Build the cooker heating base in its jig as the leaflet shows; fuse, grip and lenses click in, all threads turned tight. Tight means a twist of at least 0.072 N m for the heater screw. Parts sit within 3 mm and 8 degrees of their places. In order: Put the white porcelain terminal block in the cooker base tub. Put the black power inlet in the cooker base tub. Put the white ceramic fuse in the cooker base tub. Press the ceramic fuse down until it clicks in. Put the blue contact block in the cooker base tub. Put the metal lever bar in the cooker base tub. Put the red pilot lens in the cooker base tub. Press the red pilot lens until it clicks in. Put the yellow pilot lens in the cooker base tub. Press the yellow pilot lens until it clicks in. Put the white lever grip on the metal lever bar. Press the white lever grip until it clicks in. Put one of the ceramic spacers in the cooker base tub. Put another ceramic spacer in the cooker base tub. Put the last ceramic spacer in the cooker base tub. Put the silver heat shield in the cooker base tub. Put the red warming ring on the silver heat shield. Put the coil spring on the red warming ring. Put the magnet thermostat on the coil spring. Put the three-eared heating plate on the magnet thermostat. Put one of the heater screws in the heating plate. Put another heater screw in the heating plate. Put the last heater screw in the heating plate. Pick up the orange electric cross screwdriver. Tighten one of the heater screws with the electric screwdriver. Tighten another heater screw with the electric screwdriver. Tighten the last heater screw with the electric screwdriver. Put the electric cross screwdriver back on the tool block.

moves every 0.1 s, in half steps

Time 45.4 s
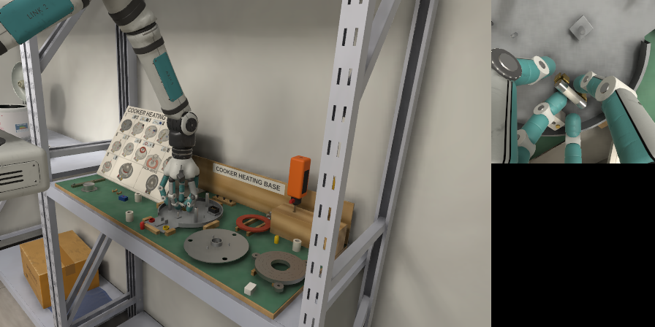C517 R461608479499600501429499570060t500459647i515494650m524533647r481526646l484496649e426461432

Ri504499500l496498500
Ri504499500l496498500
hold
Ri501500499l499499499
hold
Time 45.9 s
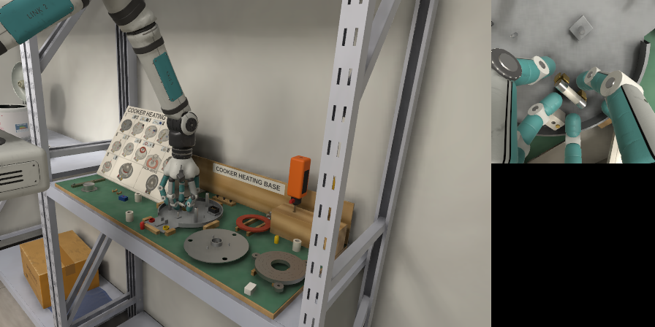C517 R461608479499600501429499570060t500459647i519494648m524533647r481526646l481494648e426461432

Rl501500499
Ri499501498l502501498
hold
R500496496
R500492496
R500486498
R500478498
R500476498
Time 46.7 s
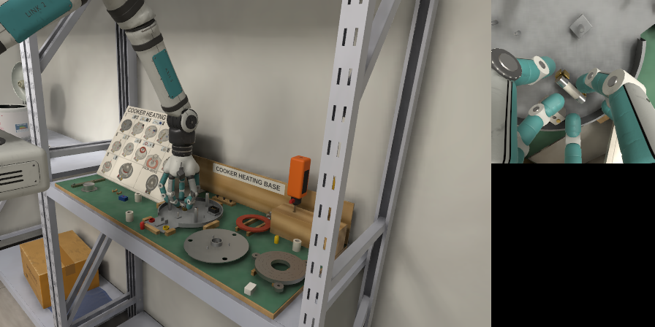C517 R461605479499600501429499570060t500459647i518494647m524533647r481526646l483495646e425459431

R500482496
R500490496
hold
hold
Rt500509500i491503500m495494500r505493501l508502500
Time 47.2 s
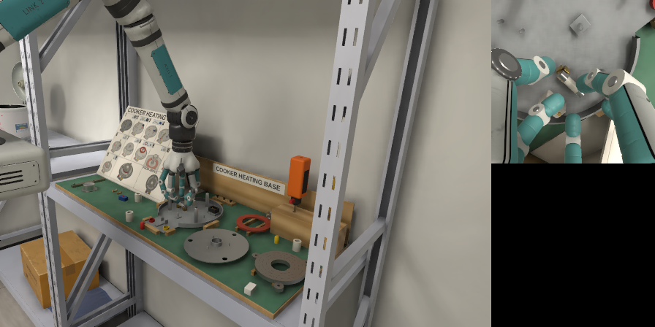C517 R461603479499600501429499570060t500459647i517495647m524533647r481526646l483495646e425458430

Rt500512504m495492502r506492501
Rt500513504i493502500m495492502r506492501l506502500
Rt500515501m495492501r506492500
Rt500520496m494492501r506492500
Rt500516496m494492501r506492500
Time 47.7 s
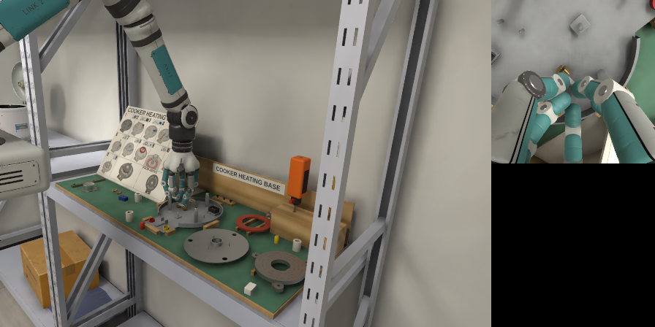C517 R461603479499600501429499570024t500484648i510497647m516521649r489514648l490497647e425458430

Rm494492500r505493499
Rm493490498r504495499
Rm493490497
hold
hold
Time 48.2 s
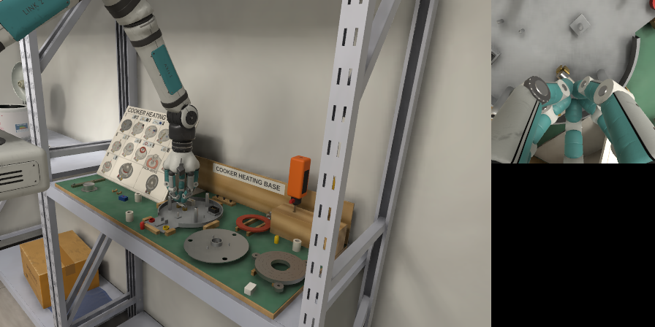C517 R461603479499600501429499570010t500487648i510497647m508511648r493510648l490497647e425458430

R502498498500512500500t500506499i496501500m496495498r503495499l504501500
R504498498500524500500t500508499i494502502m494493501r505493501l506502502
R506498498498528500500i494502502m494492501r505492501l507502502
R504498498498526498500t500508497i493502498m494491497r505491497l508502498
R502504498500516498500t500510495i489503496m493489493r507489495l510503496
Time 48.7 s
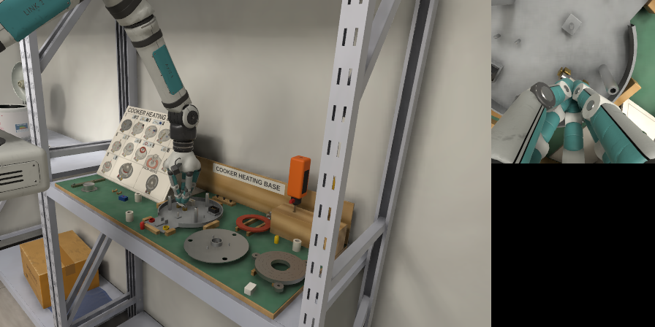C517 R462603479500600500444500583006t500488650i507497651m506509652r495508651l492497651e425458430

R500508498i491503496m494491494
Rt500510495m493492494r507491495l508504496
Ri492503496m492491494
Rt500521488i475508485m482477483r517477484l525509485
Rt500532477i460513467m473464465r527463466l540514467
R502502498t500537471i452516456m470459454r530457454l547516455
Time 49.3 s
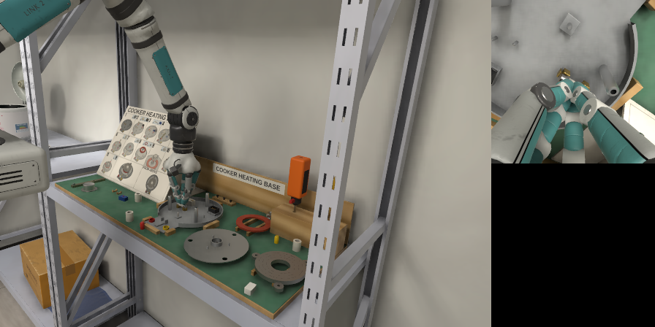C517 R462604480500600500445500584003t500490649i505498650m506508651r496507651l494498650e425459431

R502508496i453515456
R502512496t500537469i451516451m469458449r531456449l549516451
R500516496t500537469l549516450
R500520496i451516450m469458448r531455448
R500526496t500538468l549516449
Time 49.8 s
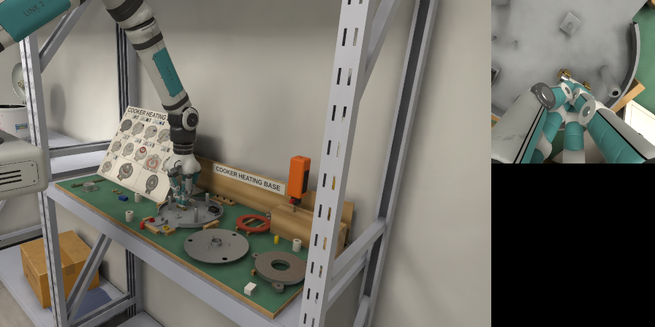C517 R462604480500600501445499584002t500491649i504499650m506507651r497507651l494498650e426460431

R500530496498500500500m469458448
R500534496
R500538494
R500540494r531456448
hold
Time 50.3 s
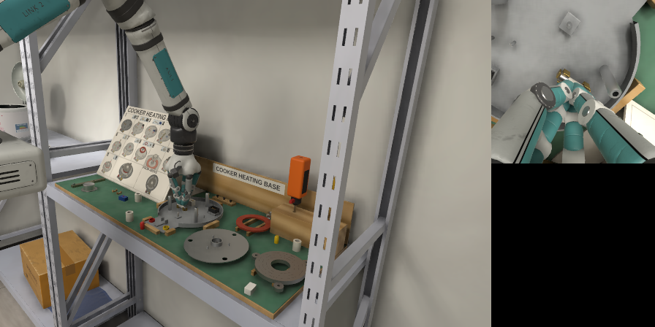C517 R462605480499600501445499584001t500490649i504498650m506506650r496506651l494497650e426461432

hold
Rt500536471i453516455m471461454r531458453l546516454
R500536494t500532474i455515460m474464459r529461459l542515459
R500526494t500518484i471509478m484477476r519476478l525510477
R500514494t500496496i497501494m501500493r503499495l498501493
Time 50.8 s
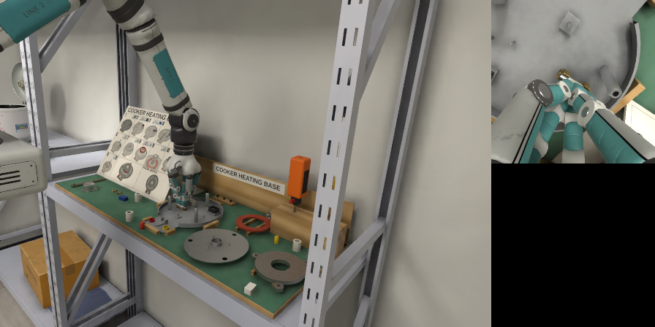C517 R462605480499600501446499584003t500488648i504497650m506507649r496506651l493497650e426461431

R500500494t500486498i516495499m510511497r493514499l483497497
R502482496i517495499m510510498r495511496l483497498
R500464496i511497499m507508500
R498462496t500498500i505499499l493498500
R500478496i502500499m500502500r497502500l498499500
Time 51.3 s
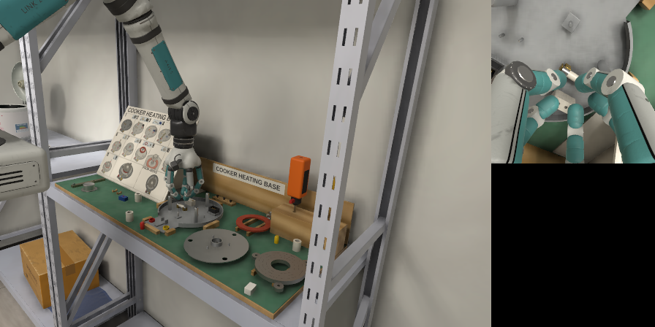C517 R462599479500600500445500584029t500475646i517494646m516518646r491517646l476493646e424457429

Rt500501500l501500500
Rt500501500m498500500
R500498498t500501500i502500500r499500500
R494488492500498500500t500497500i505498500m501503500r496504500l497499500
R481468479i506498500l497498500
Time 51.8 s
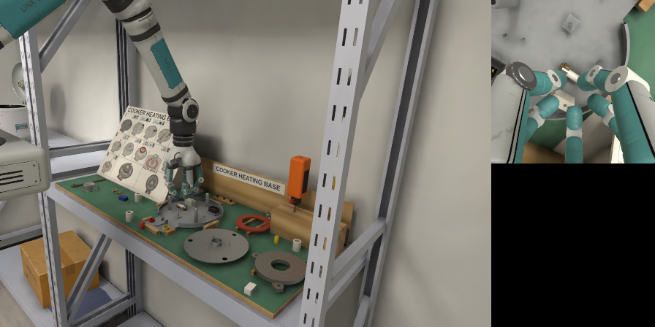C517 R461598479500600500445500583032t500475646i521493646m515519646r488519646l476493646e424456428

R457456468500498500500
R423460465500494500500
R399478476500490500500r498501500
R390500501500490502500
R391516529500488502500r499500500
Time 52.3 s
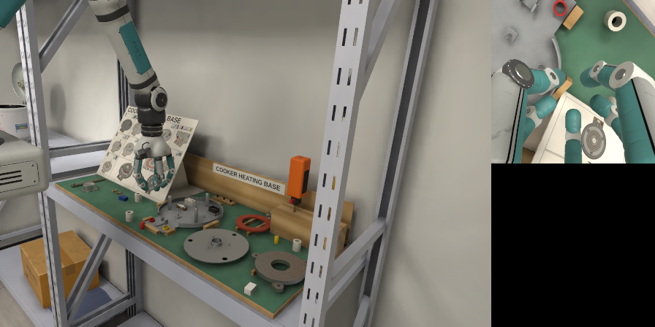C517 R438592475500600500439500579037t500473646i525491646m516521646r484522647l474492646e411446423

R396528547500488502500m499501500
R402532554500488500500
R411534556500488500500
R424530553502490502500
R440526541502490502500
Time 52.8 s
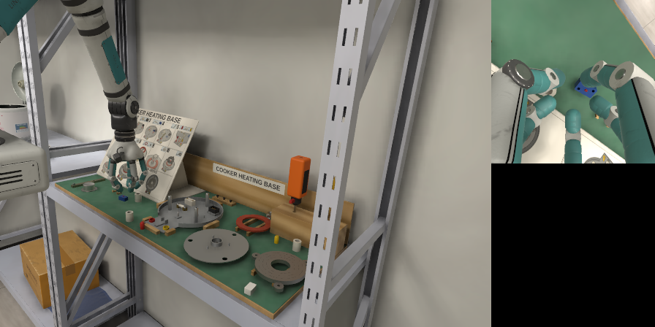C517 R414601491500600500431500572037t500473646i525491646m515522646r484522647l474492646e401452435

R461518528502492502500
R481506513
hold
hold
R502498498500500500500
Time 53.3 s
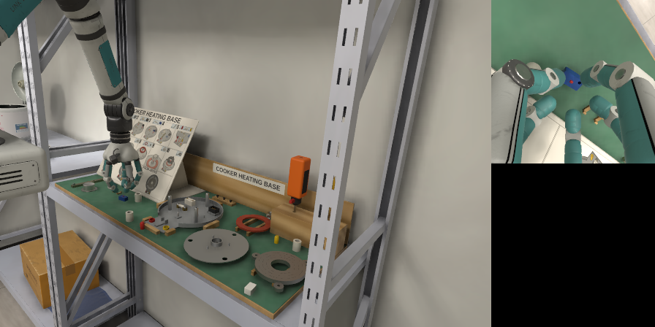C517 R410602493500600500429500570037t500473646i525491646m515522646r484522647l474492646e398454439

hold
hold
R502510496
R502522496500498500500
R502528496
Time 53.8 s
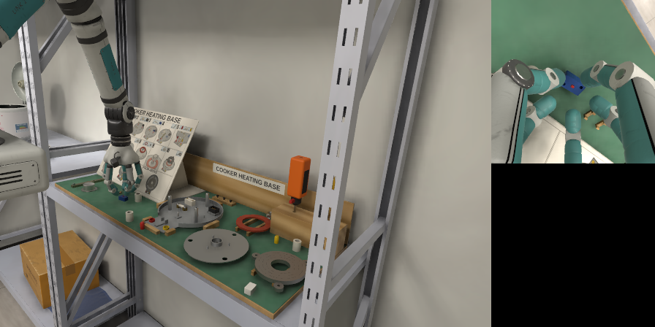C517 R410606494500600500428500570037t500473646i525491646m515522646r484522647l474492646e399456440

R500528496
R500522496
R500516498
R500506498
hold
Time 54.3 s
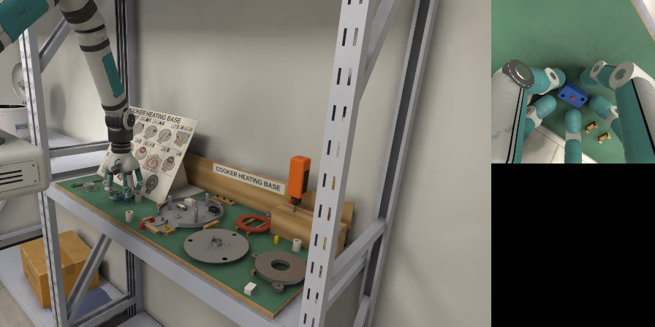C517 R410610494500600500428500570037t500473646i525491646m515522646r484522647l474492646e400460443

R500498496
hold
Rt500501500i499501500m500499500r501499500l501500500
Rt500505500i496502500m498496500r503496500l504501500
hold
Rt500505500i496502500m498497500r503496500l504502500
Rt500505500i495501500m497496500r503496500l505502500
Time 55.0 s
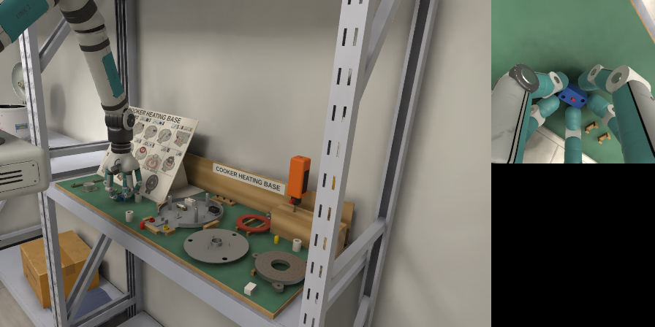C517 R410611493500600500428500570028t500479647i521494647m513518647r487517647l478493647e400460443

Rt500503500i495501500r503496500
Rt500499500i495501500m500501500r503496500l505501500
Ri495502500m501501499r500500499l505502500
Ri495502500r500500499l505502500
Ri495502500l506502500
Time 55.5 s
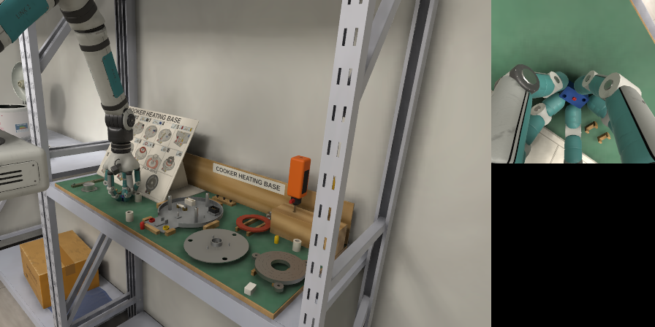C517 R410610493500600500428500570027t500478647i515495647m514519647r489516646l484495648e400460443

Rt500503499i497501498m498497499r502497499l503501498
Rt500506497i493502495m495493497r505493496l508502495
Rt500507497i491503494m494491496r506491496l509503494
Rr505493496l509502495
Rr505495497
